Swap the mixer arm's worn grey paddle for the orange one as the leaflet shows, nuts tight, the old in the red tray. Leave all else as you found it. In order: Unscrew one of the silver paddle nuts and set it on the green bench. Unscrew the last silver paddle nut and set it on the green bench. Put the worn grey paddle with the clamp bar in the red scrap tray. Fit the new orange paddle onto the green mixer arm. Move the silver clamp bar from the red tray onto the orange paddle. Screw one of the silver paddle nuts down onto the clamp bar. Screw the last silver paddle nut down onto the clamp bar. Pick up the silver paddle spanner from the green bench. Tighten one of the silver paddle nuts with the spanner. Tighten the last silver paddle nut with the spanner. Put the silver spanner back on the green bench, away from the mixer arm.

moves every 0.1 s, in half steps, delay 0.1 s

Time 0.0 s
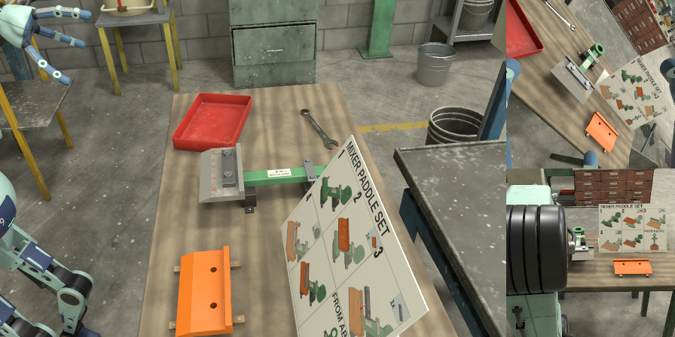C538 R400591478586550511528471409142t500418647i571541647m429541647e264541453

hold
B501501500
B505505500
B511510500
B517515500
B522519500
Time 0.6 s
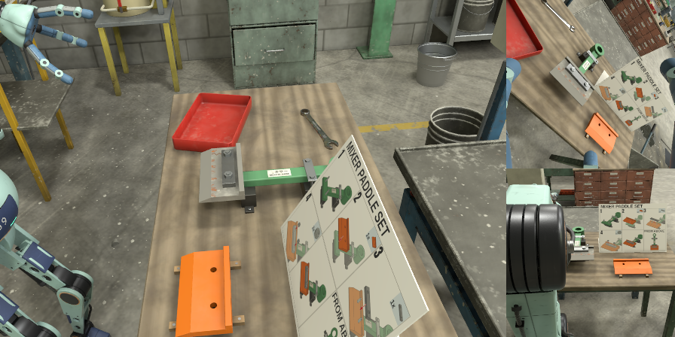C538 R402590479586550511528471409142t500418647i571541647m429541647e267541454

B527523500
B531526500
B534530500
B537533500
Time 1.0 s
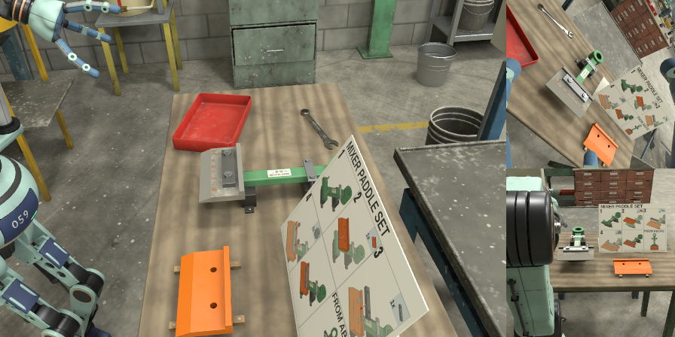C538 R416590486586550511528471409142t500418647i571541647m429541647e280541460

B540534500
B542536500
B543537500
B543537500
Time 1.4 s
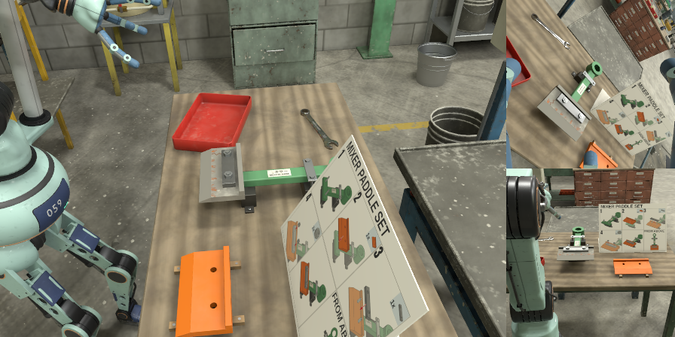C538 R440590497586550511528471409142t500418647i571541647m429541647e306541473

B542537500
B541536500
B540535500
B537532501
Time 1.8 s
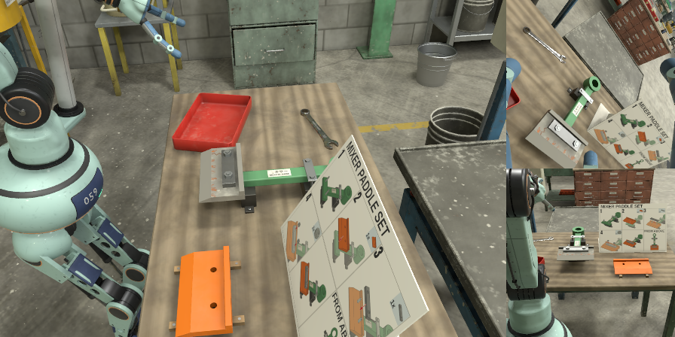C538 R461591508586550511528471409142t500418647i571541647m429541647e327541484

B534529501
B530526500
B526523500
B521518500
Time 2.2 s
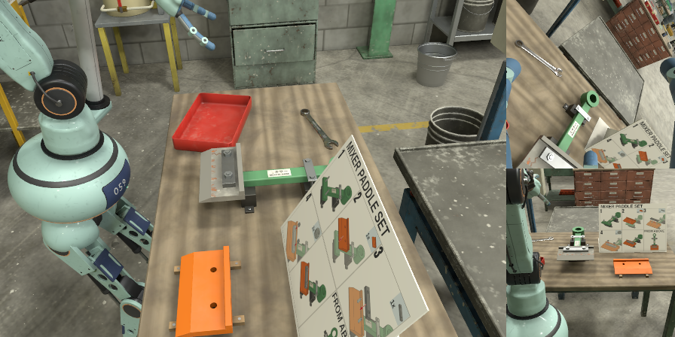C538 R477591516586550511528471409142t500418647i571541647m429541647e340541490

B516513500
B510509500
B505505500
hold
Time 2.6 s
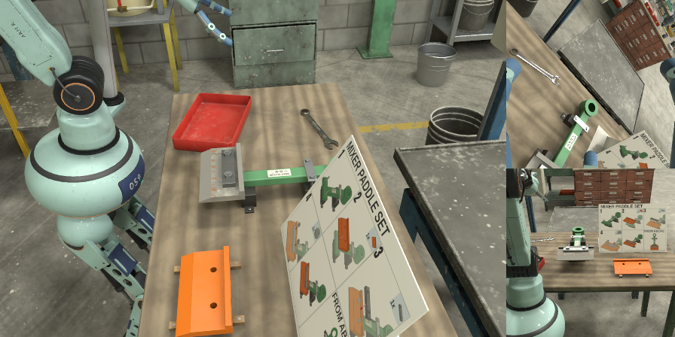C538 R486591520586550511528471409142t500418647i571541647m429541647e349541495

hold
hold
hold
hold
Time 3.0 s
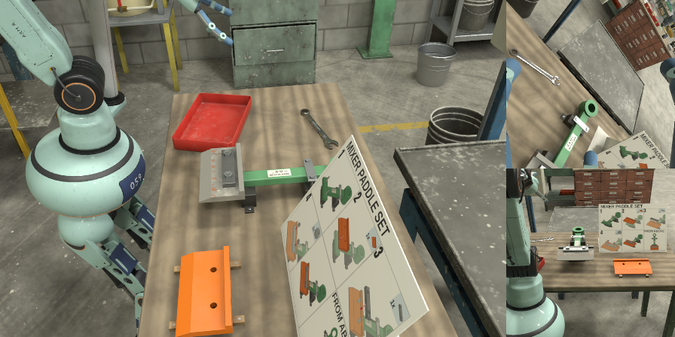C538 R485590520586550511528471409142t500418647i571541647m429541647e349541495

R498512491506506511500t500508500i493496500m507496500
R497528480513512520500t500512500i490494500m510494500
R496544471518518531500t500511500i490495500m510495500
R494554462521526542500t500508499i491495499m509495499
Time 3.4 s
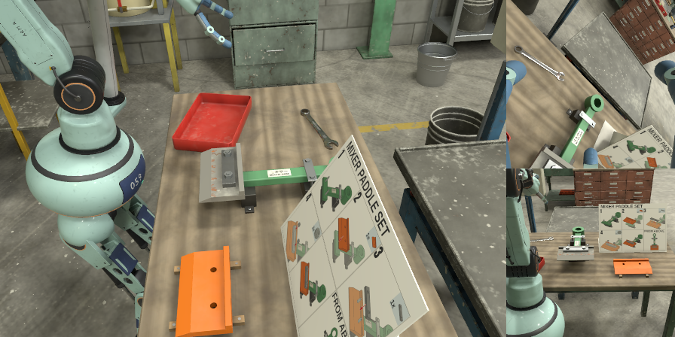C538 R485593518582556509526477406132t500426647i564537647m436537647e350540497

R494564455524534549500t500506500i491495500m509495500
R493574448524542555500t500505500i491494500m509494500
R494580445521548554500t500506500i490494500m510494500
R494584442520554553500t500507500i490494500m510494500
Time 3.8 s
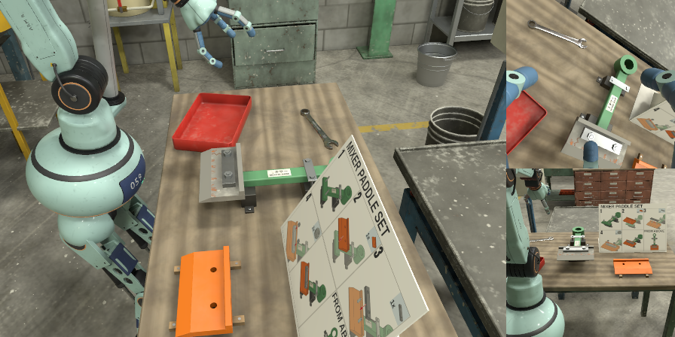C538 R483608509560580504506501400109t500435647i553531647m447531647e361536504

R492586439518556547500t500508500i490494500m510494500
R491590434517560542500t500508500i490494500m510494500
R490596433516564538500t500508500i490494500m510494500
R490596433514564535500t500508500i489494500m511494500
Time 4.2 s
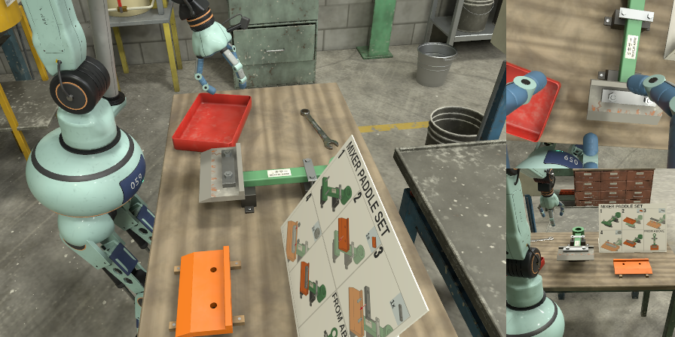C538 R480627495529596499462510408084t500445647i541523647m459523647e383534506

R490588440509560528500t500508500i489494500m511494500
R490576447505552524500t500511500i489494500m511494500
R493558460503540518500t500512500i490494500m510494500
R496540471502528513500t500512500i495497500m505497500
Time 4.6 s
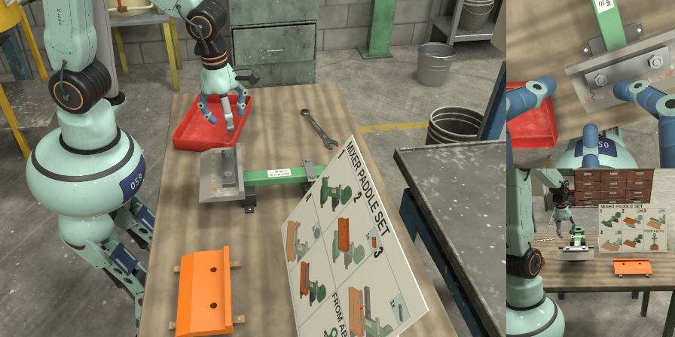C538 R477646483506600500425505434057t500455647i528516647m472516647e403536502

R496520485499514506500t500512500i496498500m504498500
Rt500512500
R498500501498500501500t500507498i489494496m511494496
Rt500504500i499499500m501499500
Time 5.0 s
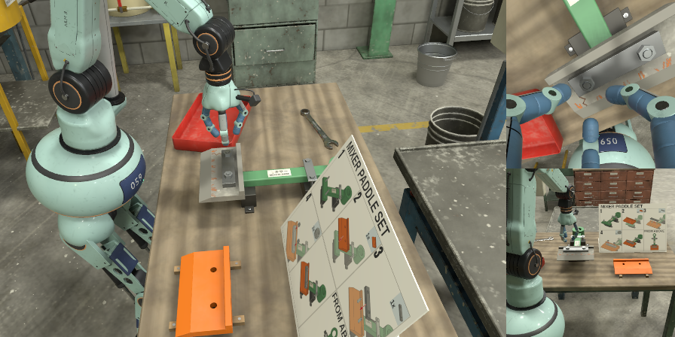C538 R476651479500600500416500445037t500471647i522513647m478513647e409537500

hold
R500502500t500499500i503502501m497502501
R500514503t500501500i502501500m498501500
R500530503
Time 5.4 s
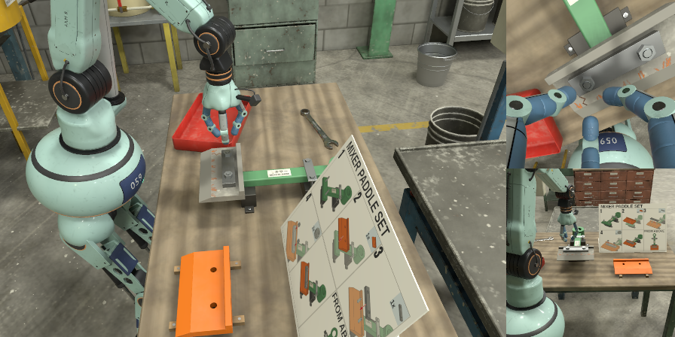C538 R476651479500600500417500445031t500475647i520511647m480511647e410538500

R502542503500498500500
R501544504
R500528503
hold
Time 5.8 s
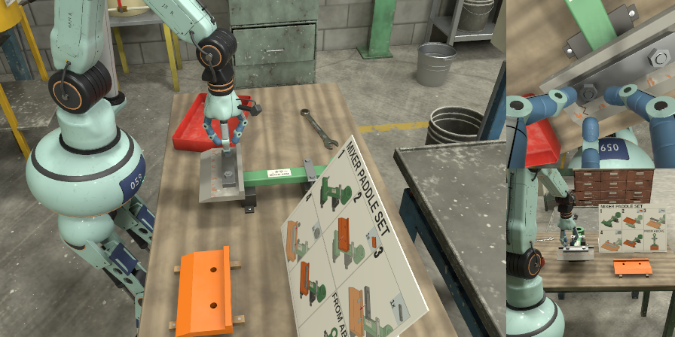C538 R476659480499600500417500444032t500476646i521512646m479512646e414539499

hold
hold
R500502500
R500508500
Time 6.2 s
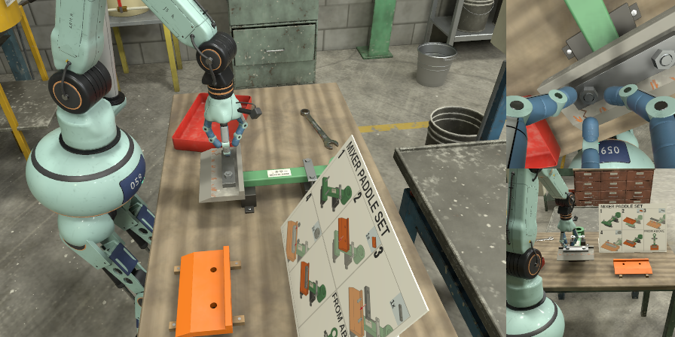C538 R476660480500600500417500444032t500476646i521512646m479512646e415540498

R500512500
R500512500
R500510500
R500510500
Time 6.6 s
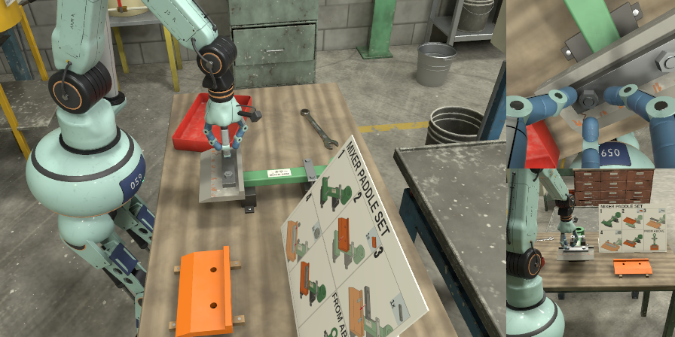C538 R476663480500600500417500444032t500476646i521512646m479512646e416540498

R500512500
R500512500
R500512500
R500512500
